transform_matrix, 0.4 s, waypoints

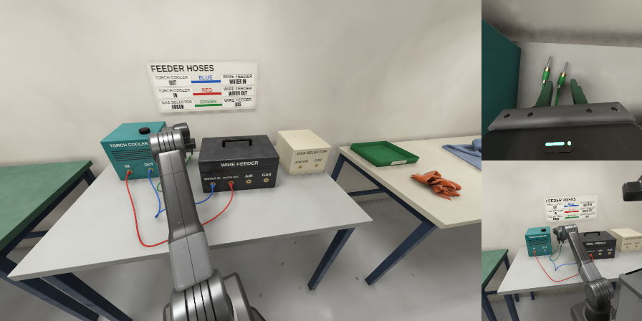R 881 -69 57, 45 -4 -89, -9 -100 0, 34. Base. Camera -85 -35 600, 77 -32 -55, -39 -92 0
matrix: 0.889 -0.093 0.448 0.881 -0.082 -0.996 -0.044 -0.069 0.450 0.002 -0.893 0.057; gripper: 0.034
base: 0.000 0.000 0.000

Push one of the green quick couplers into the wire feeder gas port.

matrix: 0.883 -0.110 0.456 0.891 -0.099 -0.994 -0.048 -0.068 0.459 -0.003 -0.889 0.021
